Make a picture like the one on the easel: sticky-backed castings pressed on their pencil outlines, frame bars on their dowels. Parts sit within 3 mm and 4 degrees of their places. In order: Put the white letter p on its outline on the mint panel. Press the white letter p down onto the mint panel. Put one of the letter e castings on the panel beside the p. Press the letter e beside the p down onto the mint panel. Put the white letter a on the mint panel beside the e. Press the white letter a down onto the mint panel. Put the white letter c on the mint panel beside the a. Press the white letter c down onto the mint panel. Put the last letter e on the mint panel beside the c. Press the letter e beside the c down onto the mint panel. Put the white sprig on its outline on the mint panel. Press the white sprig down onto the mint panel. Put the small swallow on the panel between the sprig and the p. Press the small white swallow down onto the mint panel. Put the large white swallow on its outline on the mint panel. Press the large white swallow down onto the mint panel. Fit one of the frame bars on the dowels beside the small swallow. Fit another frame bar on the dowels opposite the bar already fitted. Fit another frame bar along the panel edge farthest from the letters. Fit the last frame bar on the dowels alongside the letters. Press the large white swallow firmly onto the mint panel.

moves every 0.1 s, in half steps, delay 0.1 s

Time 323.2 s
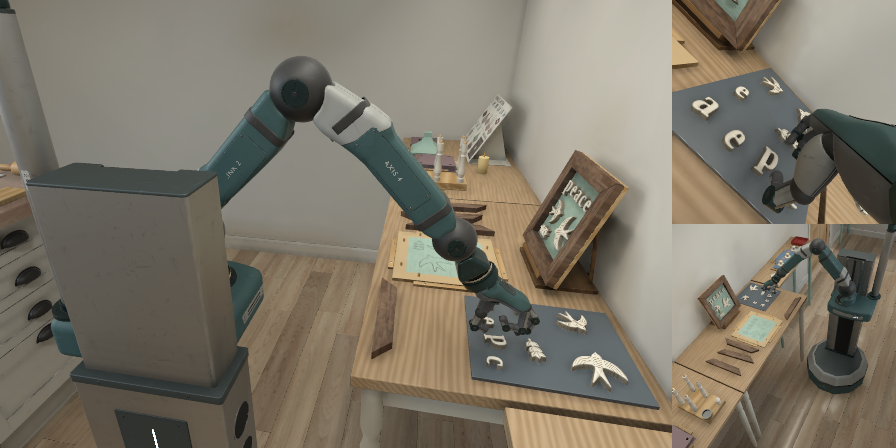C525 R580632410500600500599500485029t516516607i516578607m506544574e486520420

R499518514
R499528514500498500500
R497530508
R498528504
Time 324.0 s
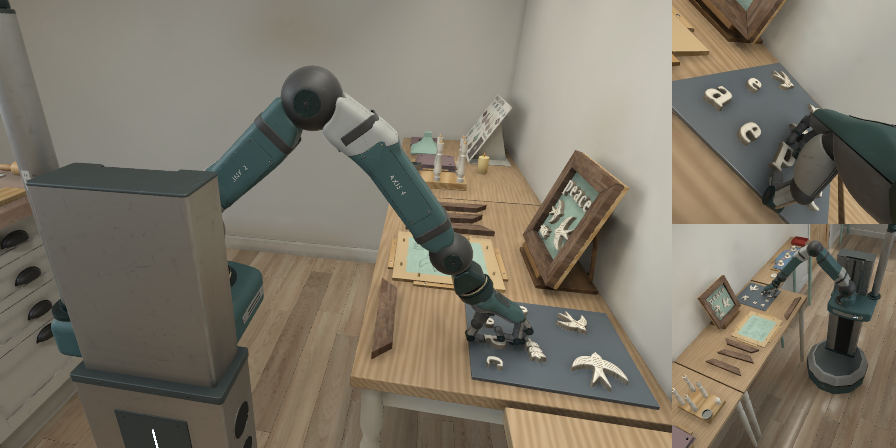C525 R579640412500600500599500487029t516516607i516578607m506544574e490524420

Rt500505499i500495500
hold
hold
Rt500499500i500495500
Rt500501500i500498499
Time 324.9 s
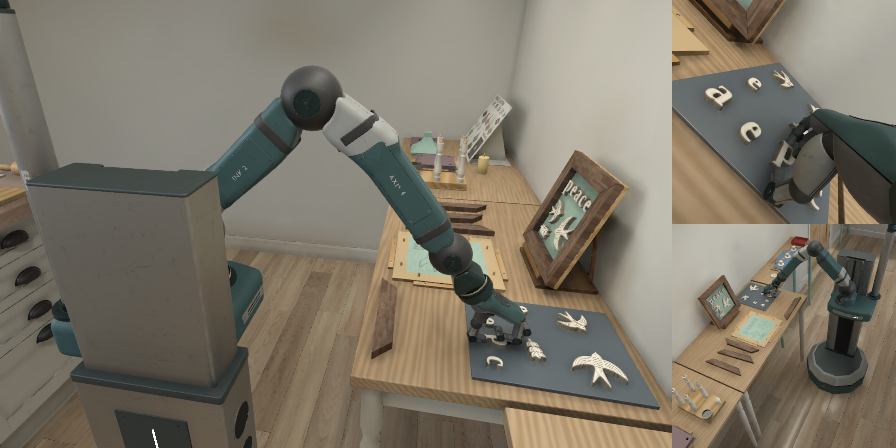C525 R579641412500600500599500487022t516521606i517572607m506544572e490524420

Rm500500497
Rm500500497
Rm500500497
hold
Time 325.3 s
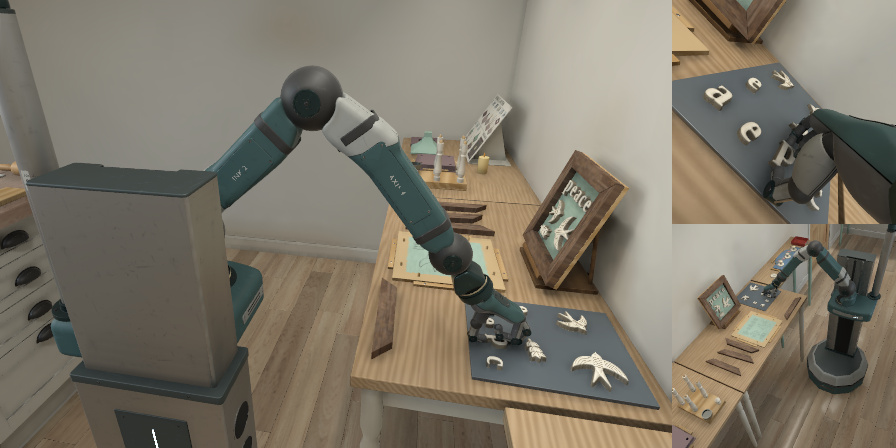C525 R579641412500600500599500487021t517522606i517572607m506544568e490524420

Rt500508498i501491497m500500497
R500498502
R500496502m500500497
R500496500
R500486500
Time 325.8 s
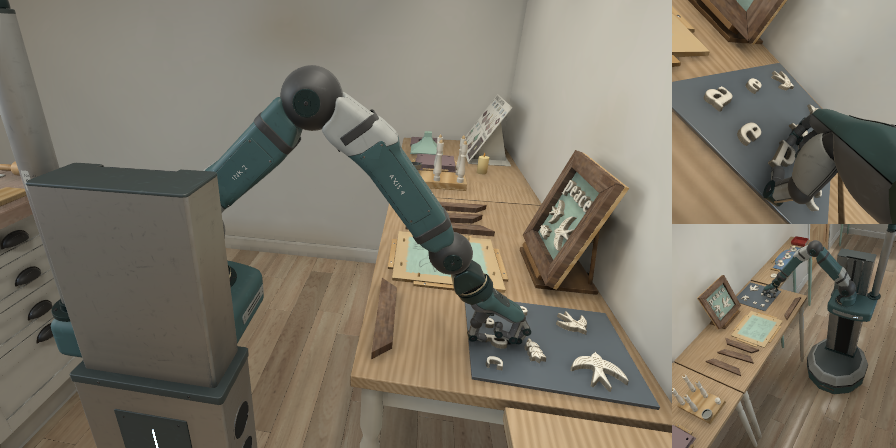C525 R579640412500600500599500487021t517522606i517572607m506544564e490524420

R498470498m500501499
R484466495
R465476487500504500500
R455486484
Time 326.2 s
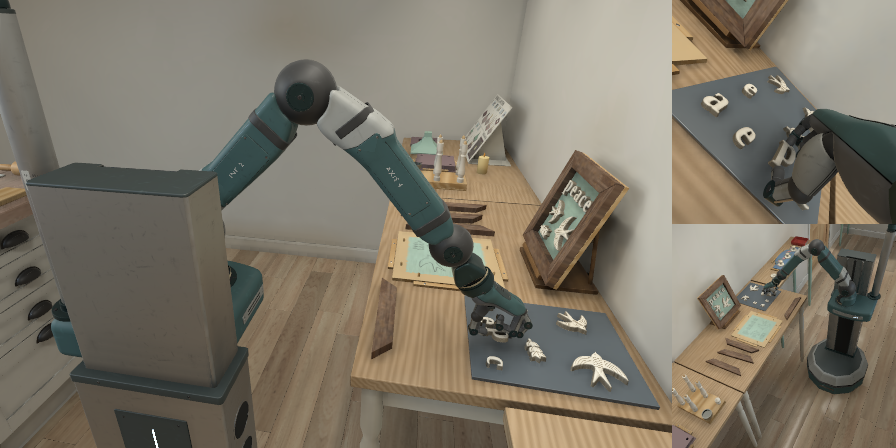C525 R578636412500600500599500487021t517522606i517572607m506545563e487521420

R455494482500504500500
R467500487500504500500
hold
R496500498
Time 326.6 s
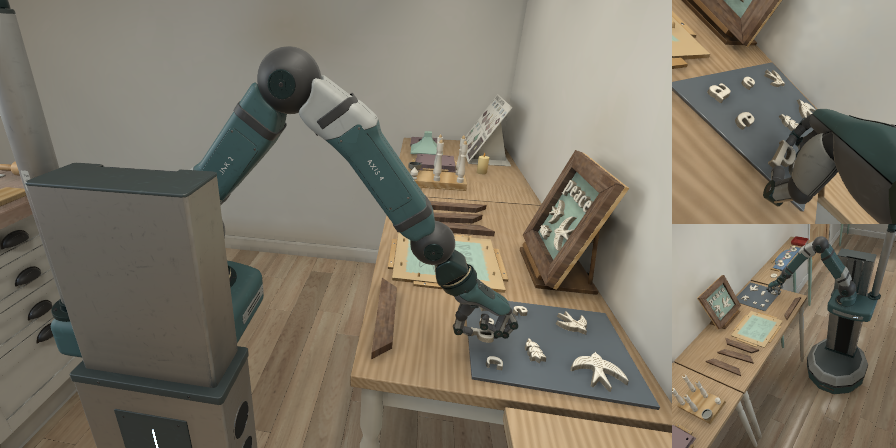C525 R570634409501600500599499484021t517522606i517572607m506545563e481517419

R500498498500500502500
hold
R500500500
B502500500
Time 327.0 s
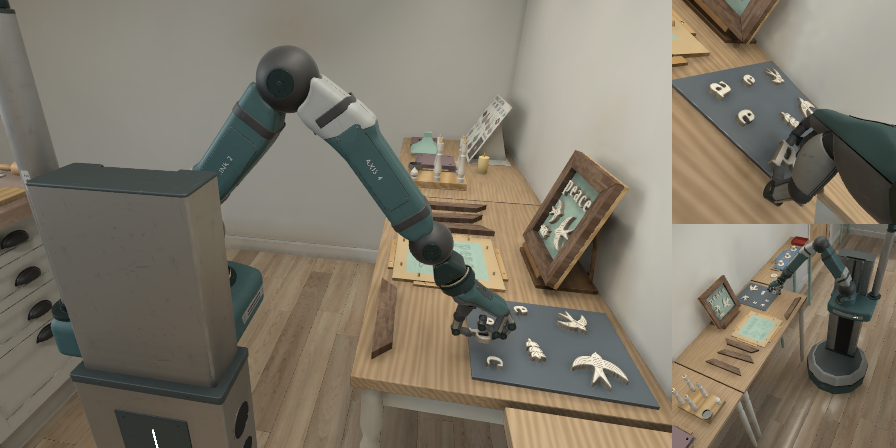C525 R569634408500600500599500483021t517522606i517572607m506545563e481517419

B509500500
B518500499
B529500499
B538500498
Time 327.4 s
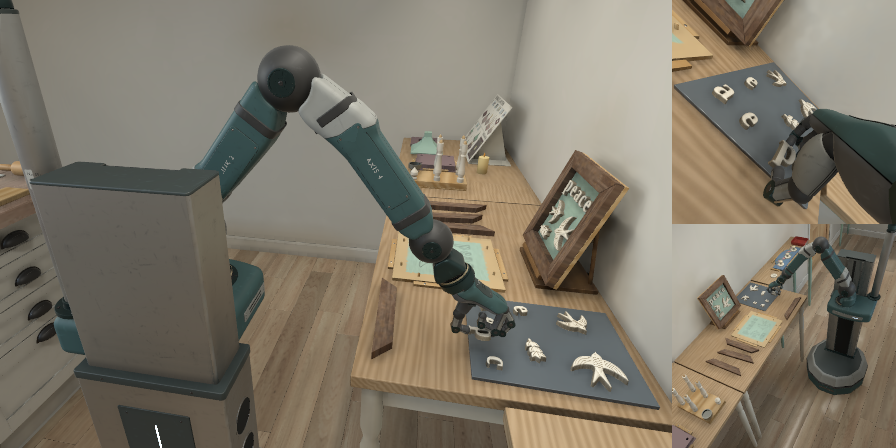C525 R570634411500600500599500483021t517522606i517572607m506545563e482517423

B547500498
B554500497
B561500497
B566500497
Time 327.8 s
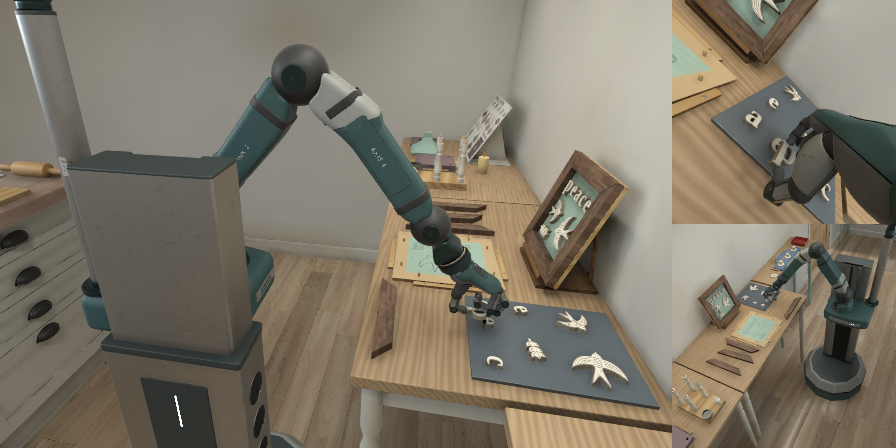C525 R573634429500600500599500483021t517522606i517572607m506545563e485517440

B570500497
B572500496
B574499496
B574499497
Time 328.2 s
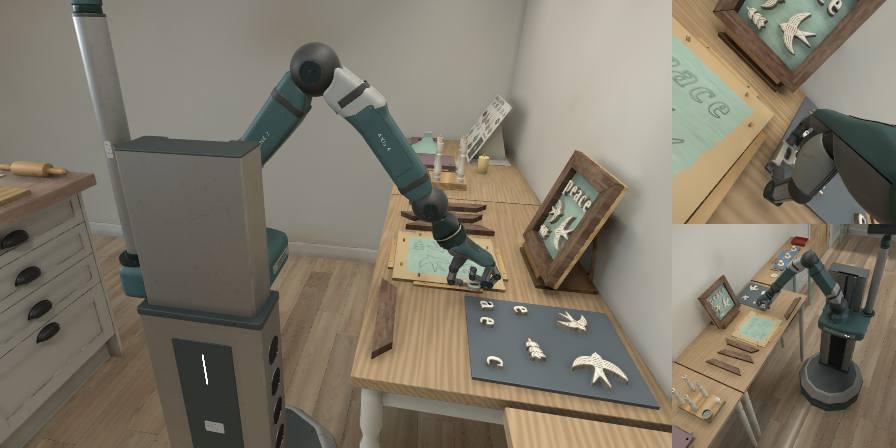C525 R579634459500600500598500482021t517522606i517572607m506545563e492517474

B572500499
B568500500
B564500498
B559500497
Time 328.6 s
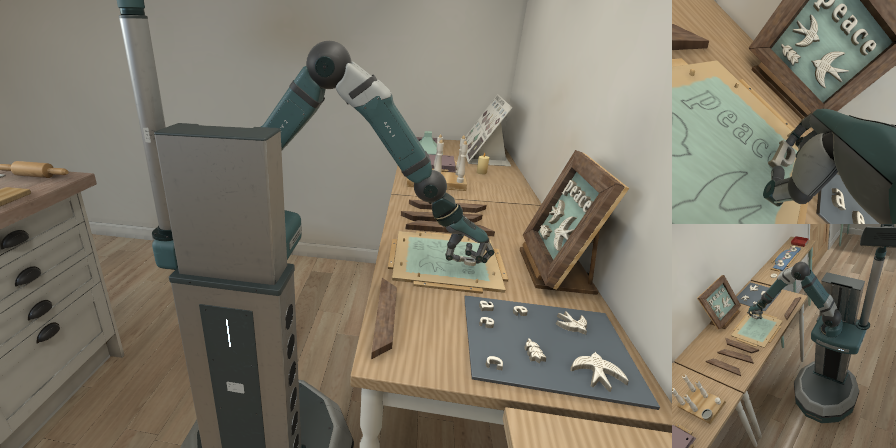C525 R585634483500600500598500482021t517522606i517572607m506545563e497517496

Rt499508497 B552500498
B544500498
B534500498
B525500499
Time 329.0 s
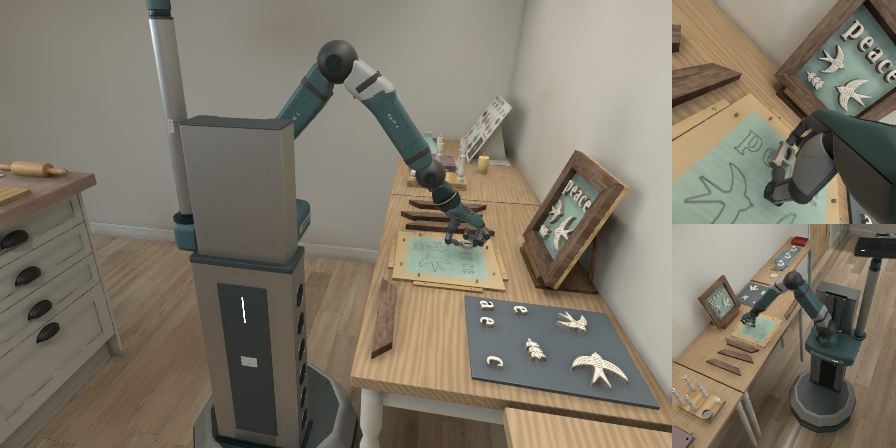C525 R589634504500600500598500481021t516522606i517572607m506545563e501517517

B515500499
hold
hold
hold
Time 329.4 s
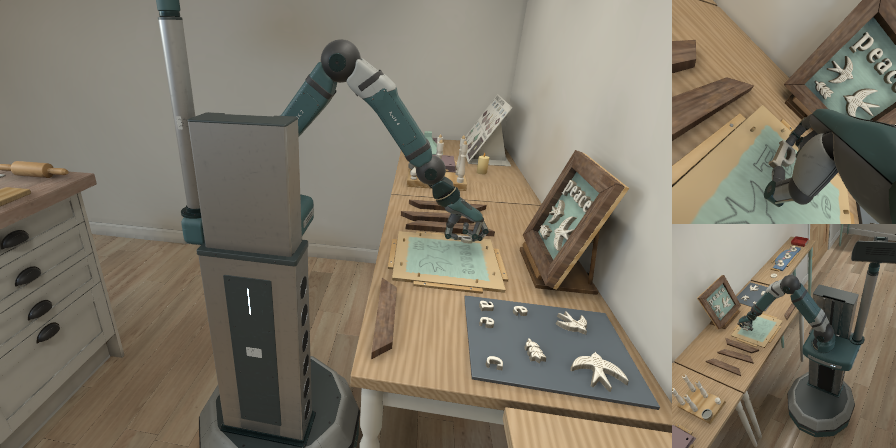C525 R591634510500600500598500480021t516522606i517572607m506545563e503517524

hold
hold
hold
R499512510502500500500
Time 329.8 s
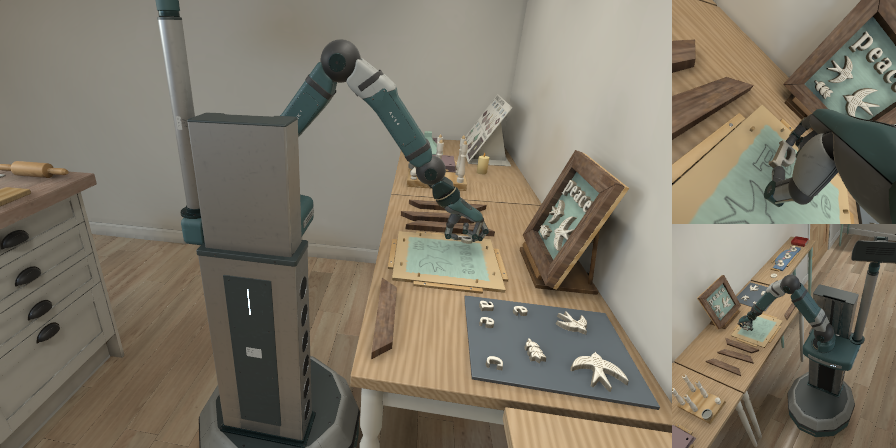C525 R591634510500600500598500480021t516522606i517572607m506545563e503517523

R501522518502500498500
R501520516502500498500
R500510508
hold
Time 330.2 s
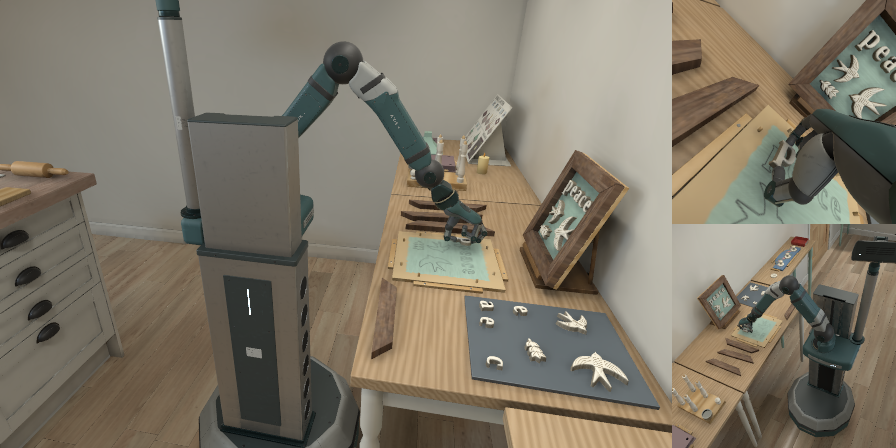C525 R591637512500600501598500481021t516522606i517572607m506545563e505518524

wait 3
R500500500
hold
hold
R502506500
R502510500
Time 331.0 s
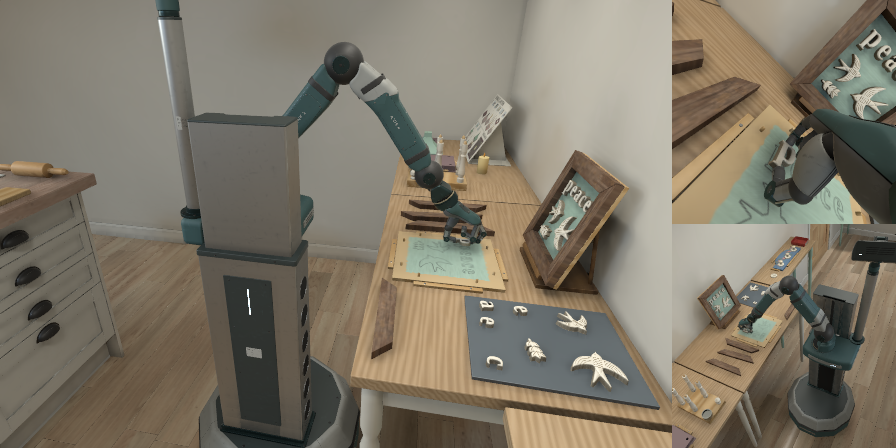C525 R591638513501600501598500480021t516522606i517572607m506545563e505518524

R502512500
R500510500t500506498i501493498
R500508500t500502500i500498500
R500506500t500499500i500501500
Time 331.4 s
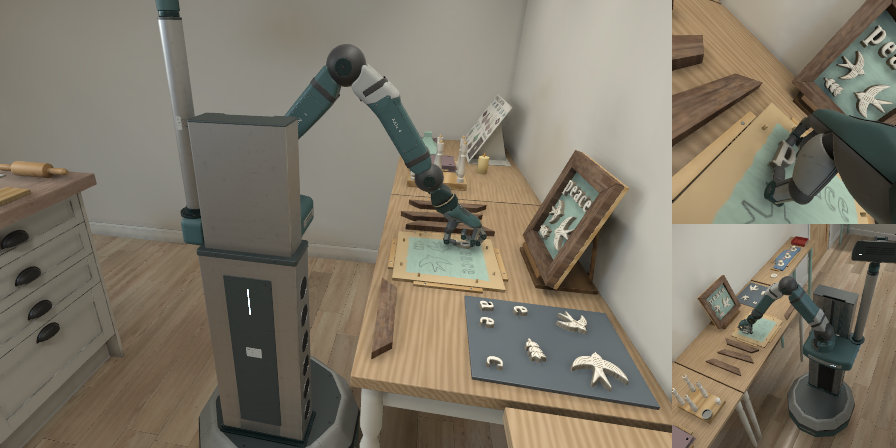C525 R591640513501600502598500480021t516522606i517572607m506545563e506519524

Rt500496500i500503500
Rt498495500i499505499
Ri500504500
Rt500498500
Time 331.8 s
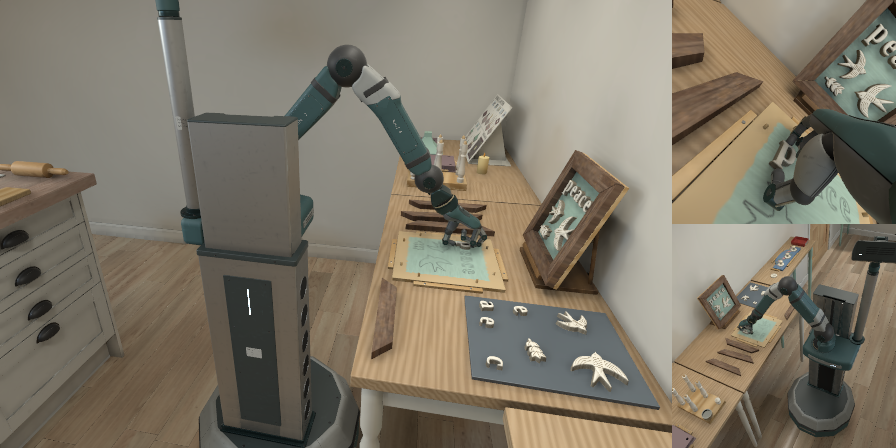C525 R591640513501600502598500480027t515518606i516576607m506545563e507520524

Ri500501500
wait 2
R500494500
R498486500
R496480502m500499503
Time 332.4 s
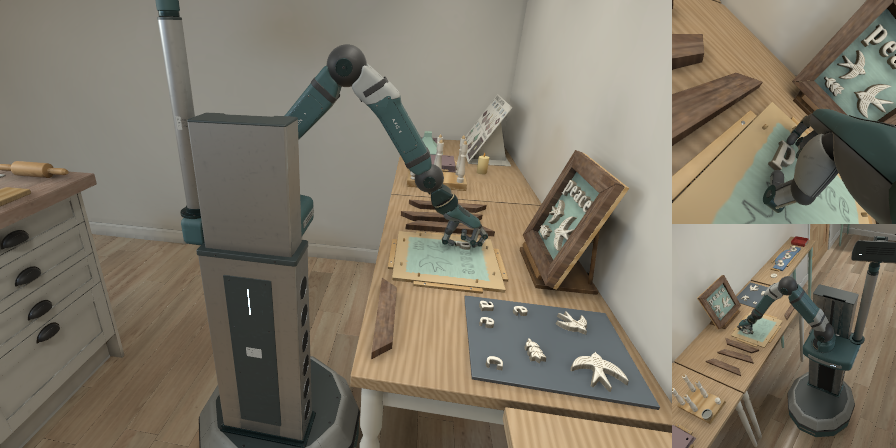C525 R591640513501600502598500480029t515517606i516577607m506545563e507519524

R490482503m500499506
R472488509m500500507
R455494514m500500506
R459502512m500500506
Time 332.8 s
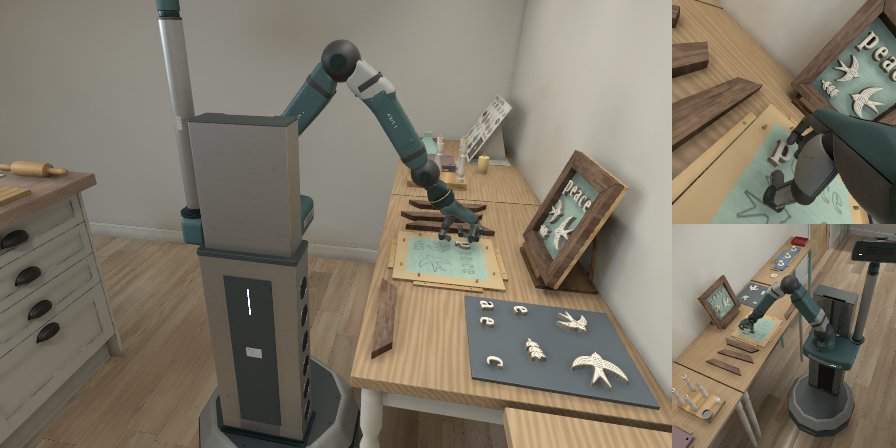C525 R587637514501600502598500481028t515517606i516577607m506544569e503517524

R476510509
R492516504
R498516502m500500501
Ri500500501
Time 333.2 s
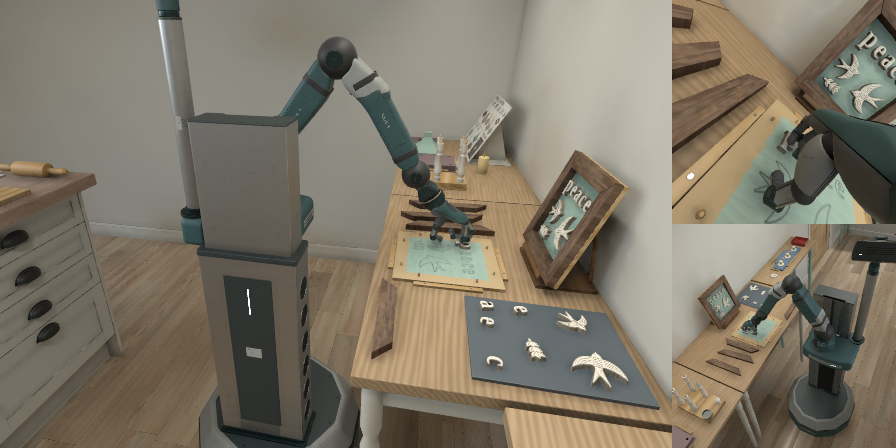C525 R583638515501600502598499481028t515517606i516577606m506544574e501515525

R498510500500500502500
Ri500501502
Ri499501503
R498506500
R498492500
R498476496i499502503
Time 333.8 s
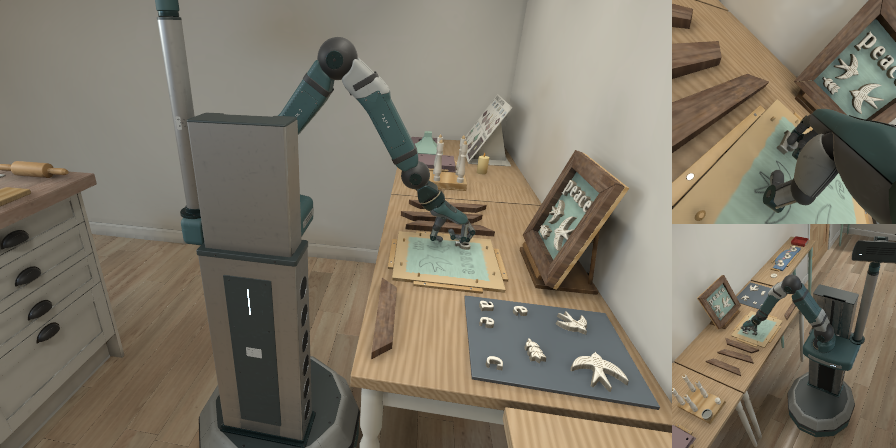C525 R583638515502600502598499481028t515517606i516577606m506544574e501515525

R503468482500504502500
R506472462500508502500t501503500i500496500
R511484436500512500500i501496499
R516496415498514500500
